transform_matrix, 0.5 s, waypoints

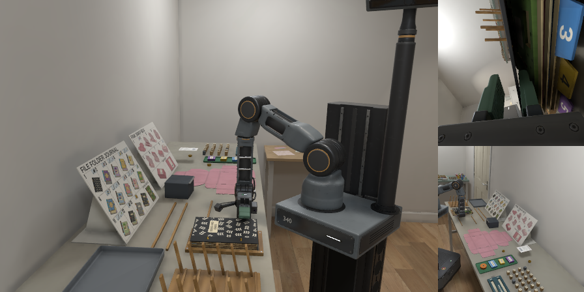R 248 -183 59, 70 69 -19, -12 -14 -98, 23. Base. Camera 1064 593 581, -65 -73 -22, -75 66 1
matrix: 0.707 -0.124 0.697 0.248 -0.708 -0.139 0.693 -0.183 0.011 -0.983 -0.186 0.059; gripper: 0.023
base: 0.000 0.000 0.000

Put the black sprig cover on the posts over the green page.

matrix: 0.733 -0.114 0.670 0.230 -0.679 -0.173 0.714 -0.209 0.034 -0.978 -0.204 0.071; gripper: 0.036
base: 0.000 0.000 -0.001
